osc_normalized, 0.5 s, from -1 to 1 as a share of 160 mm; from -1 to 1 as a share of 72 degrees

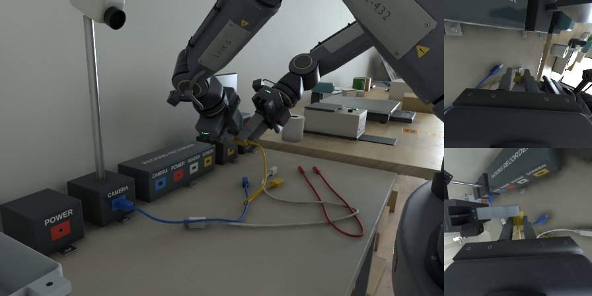R 520 -82 110, 34 66 -67, 0 -71 -71, 21. L 546 -74 112, 0 -71 -71, -1 -71 71, 26. Base. Camera 163 616 322, 49 -82 -29, -85 -52 2

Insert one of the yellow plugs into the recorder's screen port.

[0.060, -0.029, -0.044, -0.108, -0.004, -0.007, 1.00, -0.091, 0.355, 0.218, 0.089, -0.013, -0.055, 0.53, 0.000, 0.000, 0.000]
